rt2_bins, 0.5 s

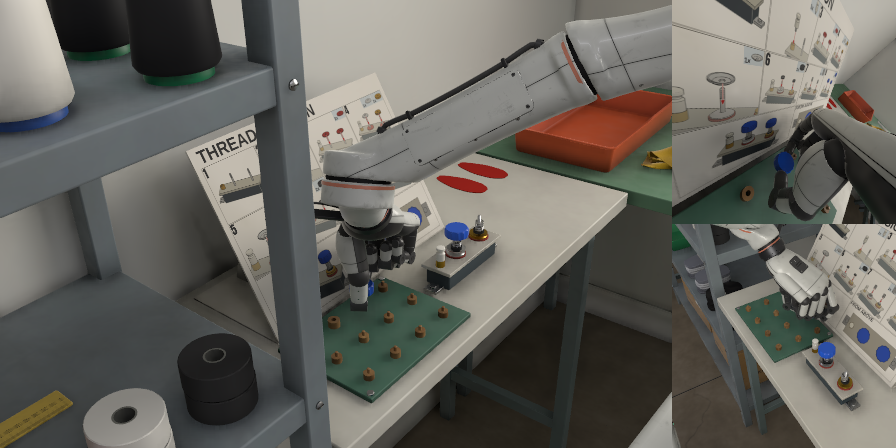R 588 151 25, 0 0 -100, 55 -84 0, 17, tips 24 40 154, 24 92 156, 9 64 89, -14 60 80, -31 60 72. Base. Camera -41 831 656, 62 -62 -48, -72 -69 -5

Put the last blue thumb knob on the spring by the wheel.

0 121 90 160 128 128 177 252 128 128 128 128 128 128 128 128 128 128 129 127 128 128 128 128 128 128
